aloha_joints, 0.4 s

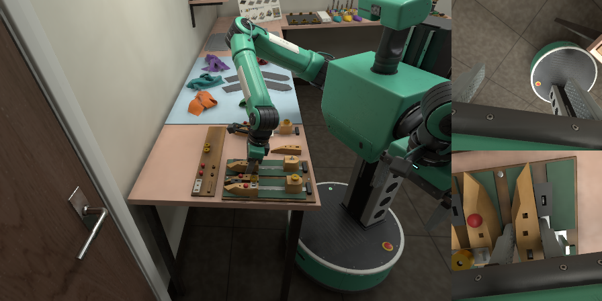R joints 121 15 -118 108 -80 68 110, 539 -24 853, 22 -10 -97, -41 -91 0, 32. L joints 149 74 -114 117 120 -112 46, 398 399 1058, 0 0 -100, 0 -100 0, 110. Torso joints 455. Base. Camera 828 599 1492, -25 -74 -63, -93 37 -7
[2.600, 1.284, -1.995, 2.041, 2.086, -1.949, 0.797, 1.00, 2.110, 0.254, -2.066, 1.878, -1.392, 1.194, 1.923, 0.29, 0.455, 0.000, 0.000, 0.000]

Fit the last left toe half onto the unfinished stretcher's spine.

[2.600, 1.284, -1.995, 2.041, 2.086, -1.949, 0.796, 1.00, 2.110, 0.251, -2.070, 1.884, -1.403, 1.190, 1.933, 0.38, 0.455, 0.000, 0.000, 0.000]
